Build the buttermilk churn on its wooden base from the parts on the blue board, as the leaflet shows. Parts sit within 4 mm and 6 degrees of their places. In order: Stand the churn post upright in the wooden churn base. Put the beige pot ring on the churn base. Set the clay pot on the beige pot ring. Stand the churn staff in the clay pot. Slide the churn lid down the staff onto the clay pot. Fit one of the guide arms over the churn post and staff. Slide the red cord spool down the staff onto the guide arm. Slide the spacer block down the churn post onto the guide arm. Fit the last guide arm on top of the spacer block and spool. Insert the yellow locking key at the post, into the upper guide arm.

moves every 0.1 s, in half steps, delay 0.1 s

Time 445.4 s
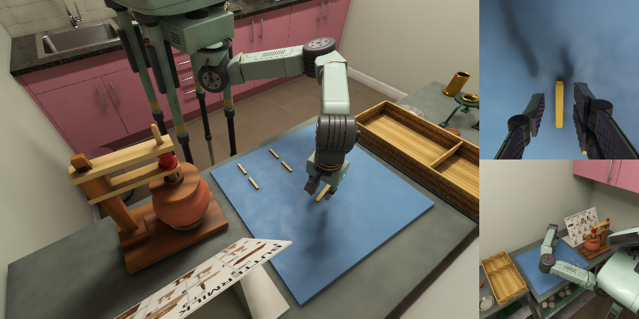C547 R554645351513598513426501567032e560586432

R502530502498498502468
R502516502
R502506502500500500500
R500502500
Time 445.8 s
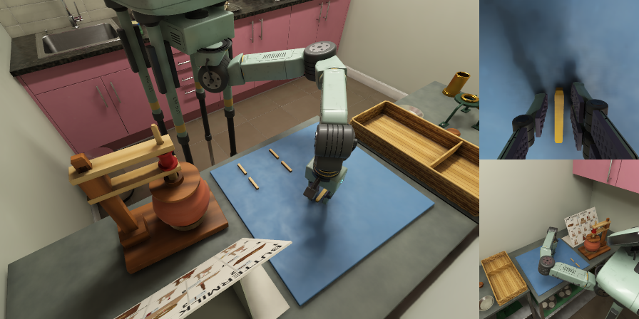C547 R554649351512599512425501567018e561588433

hold
hold
R500478500
R496456498
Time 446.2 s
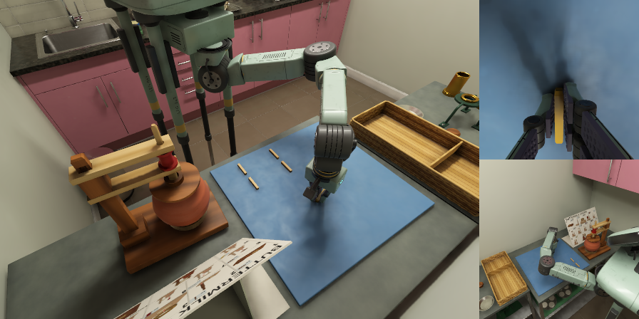C547 R554647351512598512425501567009e561587433

R485454492501496506500
R471460485501492510500
R453460473502486518500
R435452465503482525500
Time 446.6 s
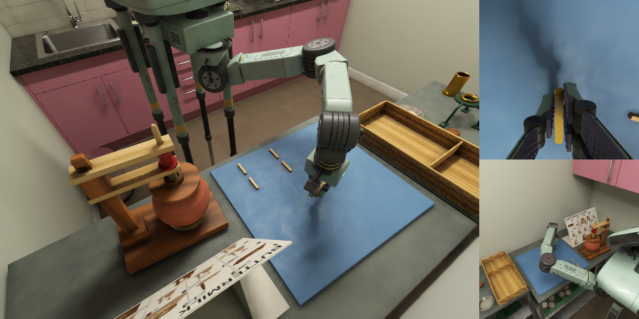C547 R550639349506599513423496563009e559585431

R426446460503480528500
R426446460503482530500
R426444460503482530500
R426444460503480530500
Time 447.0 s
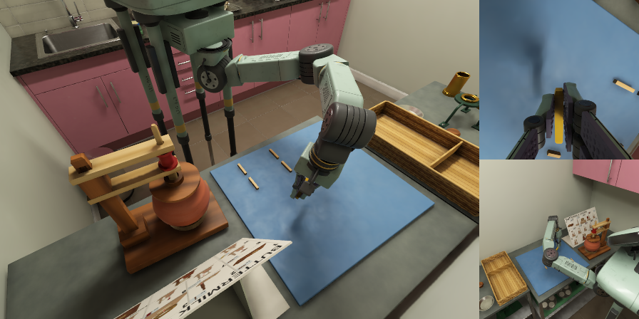C547 R532625339480597515417475550009e553584418

R426444462505480533500
R428444462505480533500
R428444462503482530500
R425442464503482530500
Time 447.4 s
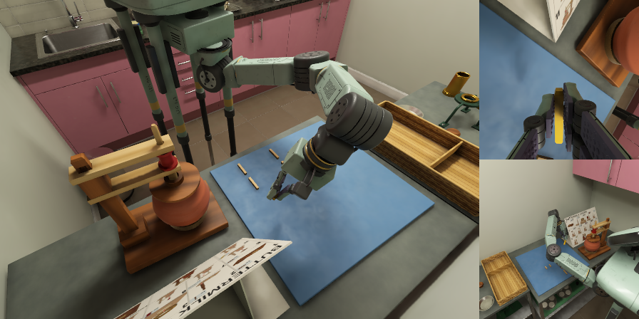C547 R516613330455589513419454536009e548584409

R425442466503482532500
R427442464505480533500
R427442466505482533500
R427444468503482530500
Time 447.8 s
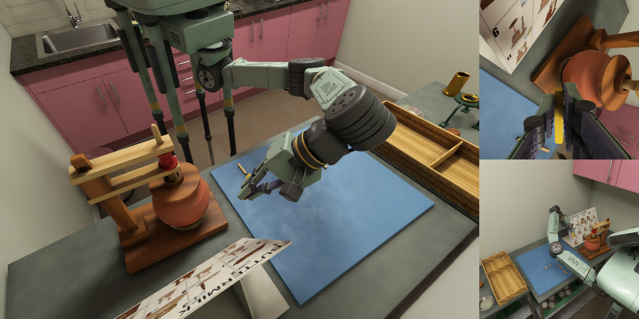C547 R499600323434575508428435524009e543585403

R427444470503482530500
R425446470503482532500
R425450472503482532500
R424452474505482533500
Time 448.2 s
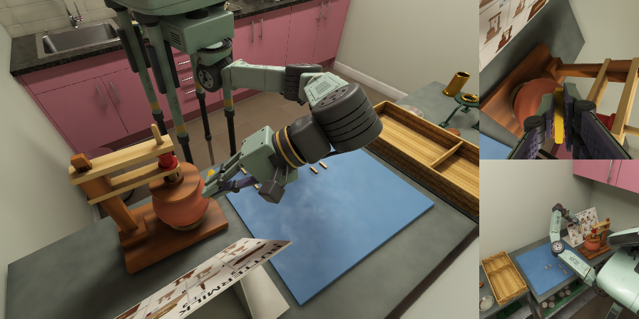C547 R483588316418558499443419513009e541587400

R424456476502482534500
R426460478502482534500
R426466480503482532500
R424474482503482532500
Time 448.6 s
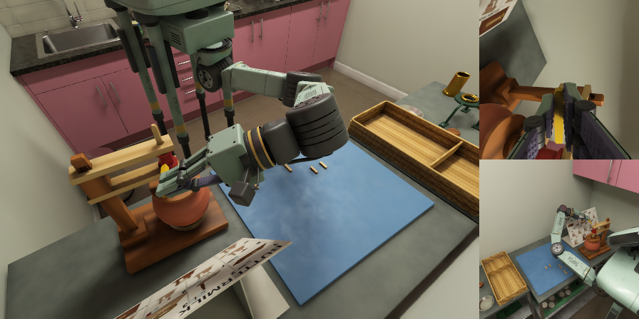C547 R466579311407536489463407504009e541593398

R423486484500482534500
R425496486500482534500
R429506490501484532500
R432514495499486530500
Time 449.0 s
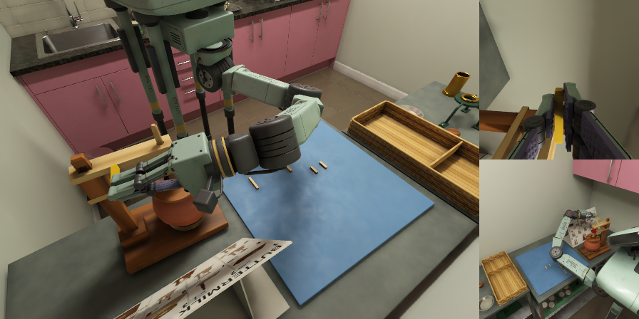C547 R452577308404516479484401500009e542601398

R446518498499488524500
R462518500500492516500
R482510502499496508500
R494504501
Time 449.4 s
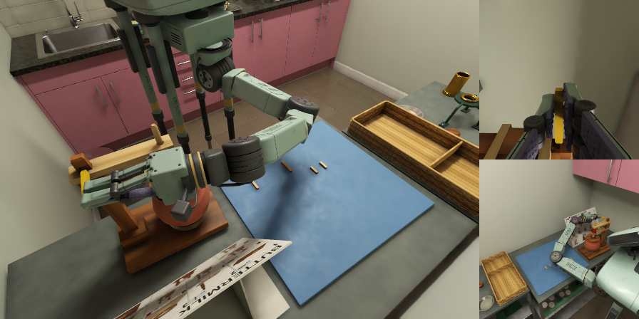C547 R441580308404500471500400500009e542613398

hold
hold
R497502506
R493504511
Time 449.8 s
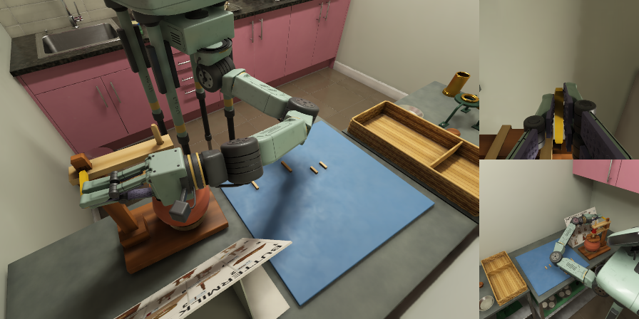C547 R441581308404500471500400500009e542613398

R490504515
R492502517
R492502517
R492500517
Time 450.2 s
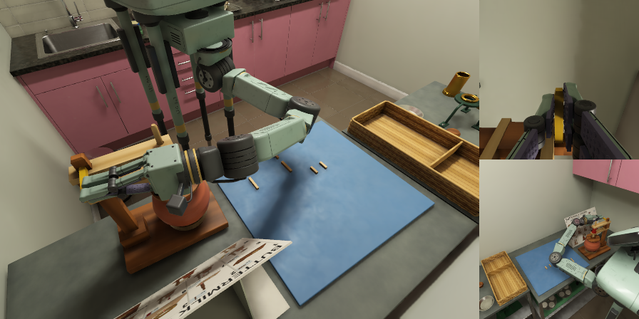C547 R439581312404500471500400500009e544613400

R492500517
R493500513
R495500508
hold
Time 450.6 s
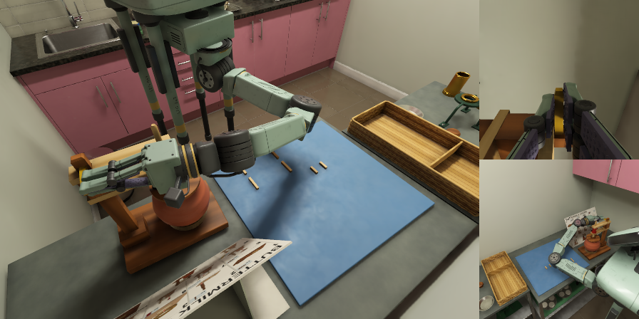C547 R437581315404500471500400500009e545613401

hold
R500500500500500500517
hold
hold
hold
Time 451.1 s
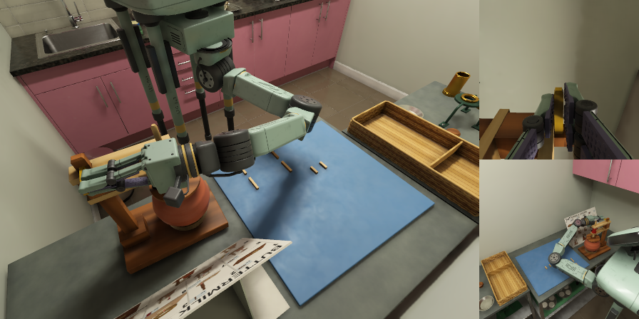C547 R437581315404500471500400500017e545613401

hold
hold
R502500498
R508500485
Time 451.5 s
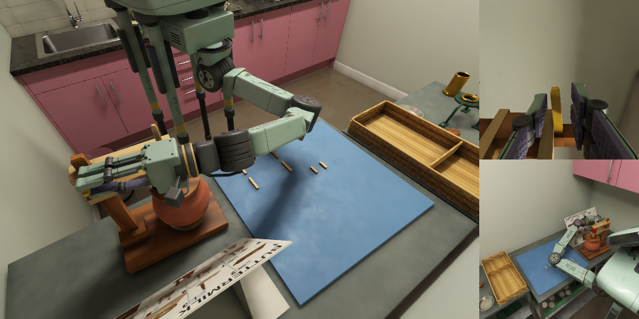C547 R437581314404500471500400500026e545613401

R515500471
R516500467
R513500471
R506494481
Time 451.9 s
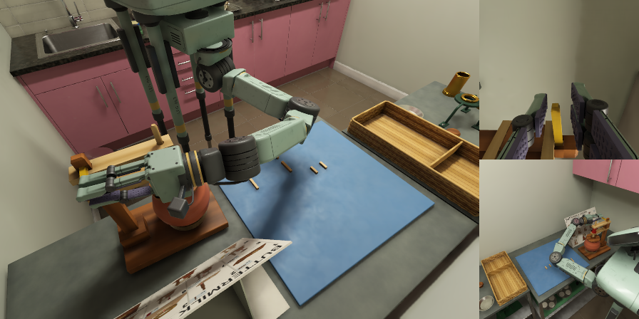C547 R440581308404500471500400500026e542614398

R497486492
R490480497
R492482497
R491490505
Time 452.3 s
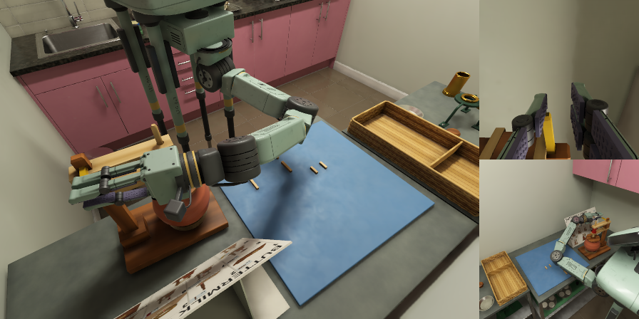C547 R439578307404500471500400500026e541612397

R490496517
R489498523
R489496523
R487496523
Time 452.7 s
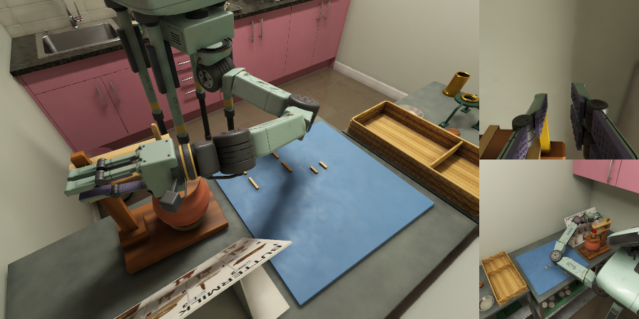C547 R437577311404500471500400500026e543610398

R488496521
R492498515
R495500512
hold
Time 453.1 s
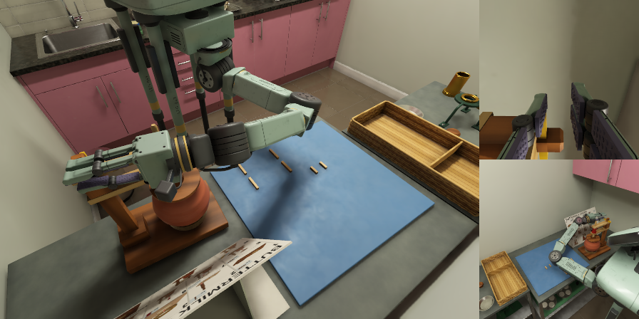C547 R435576314404500471500400500026e544609399

hold
hold
R508496481500500500540
R516490462500500500540
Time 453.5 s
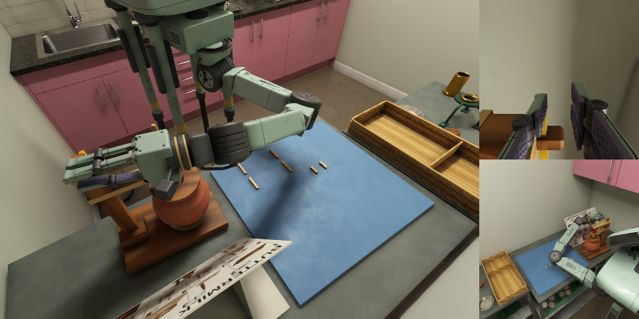C547 R436576313404500471500400500026e543609399

R514470447500502500540
R506446440500504500540
R503432436500504500500
R503432436500504500500
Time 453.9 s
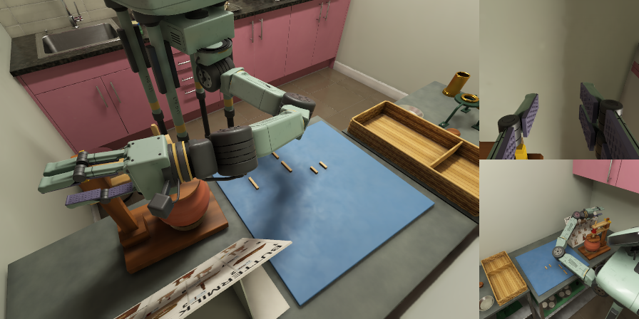C547 R438566301404500474500400500054e534603390

R502444446
R502462464
R502480482
hold
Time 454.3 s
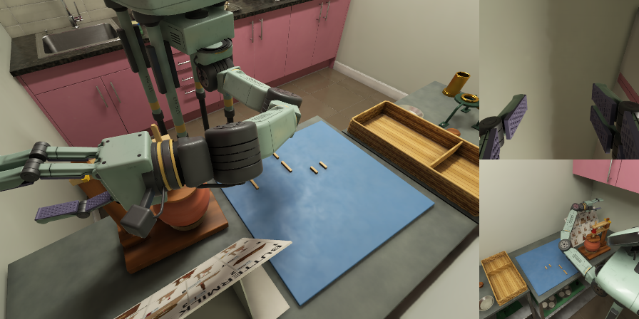C547 R438557292403500475500400500070e525596385

R500500500500500500500
R500502500
hold
hold
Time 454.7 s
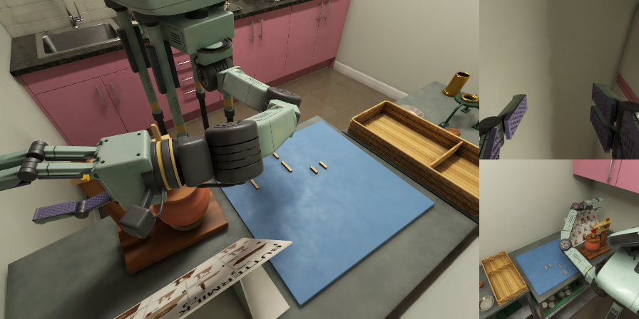C547 R438557292403500475500400500070e525596384

hold
hold
hold
hold
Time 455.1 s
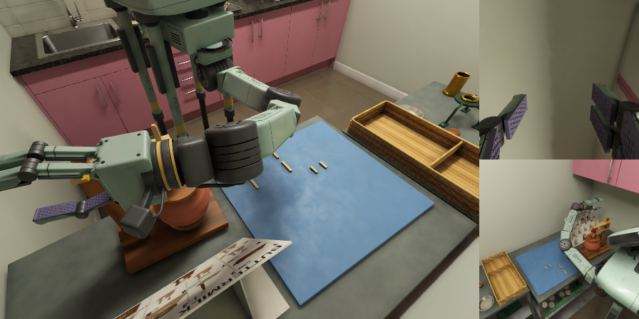C547 R438557292403500475500400500070e525596384

hold
hold
hold
hold
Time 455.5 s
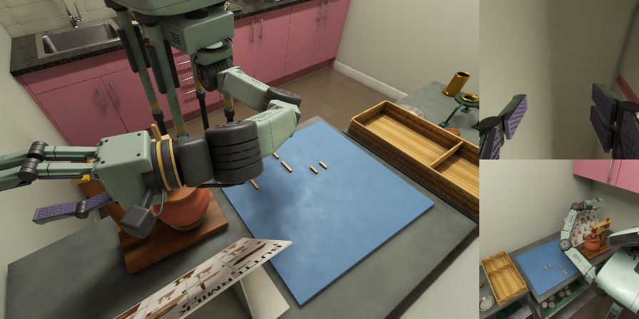C547 R438557292403500475500400500070e525596384

done
